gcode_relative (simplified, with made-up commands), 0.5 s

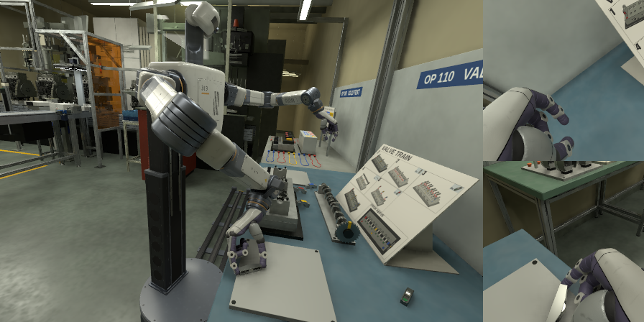R 483 -334 883, 49 -42 -76, -66 -75 -1, 34, tips 17 12 124, 15 80 126, 7 44 72, -10 41 64, -21 39 58. L 544 420 1103, 0 0 -100, -95 -30 0, 0, tips 16 -48 121, 21 -80 125, 6 -43 74, -10 -40 66, -22 -39 59. Base. Camera 638 -745 1270, -41 87 -28, 89 45 7

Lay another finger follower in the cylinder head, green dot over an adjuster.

T1 G91 G1 X-0.5 Y2.7 Z26.1 A1.2 B1.4 C-0.5 S18.6
T1 M100 (thumb) 0.1 3.3 -0.8
T1 M100 (index) 1.1 -3.9 -1.4
T1 M100 (middle) 0.0 0.1 -4.2
T1 M100 (ring) 0.1 -0.1 -4.1
T1 M100 (little) 0.1 0.1 -2.8
